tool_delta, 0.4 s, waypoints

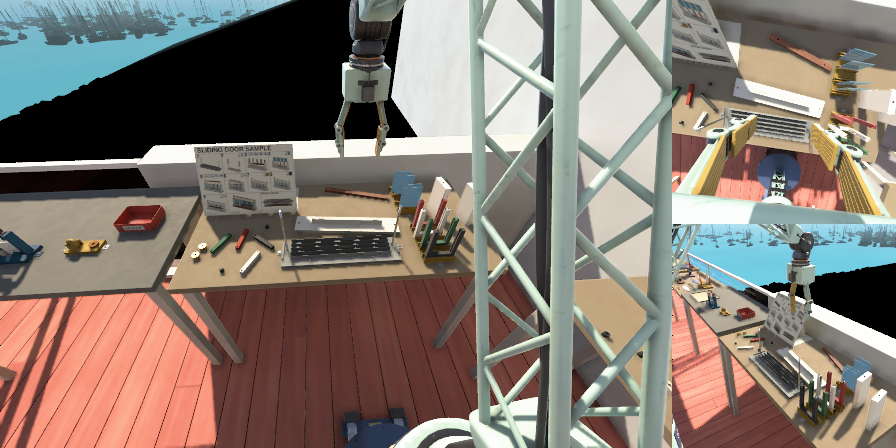R 79 404 775, 0 100 0, 100 0 9, 106. Base. Camera 783, 0 69 72, 100 0 0

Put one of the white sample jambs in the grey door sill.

R533645518500500495438 B500500500
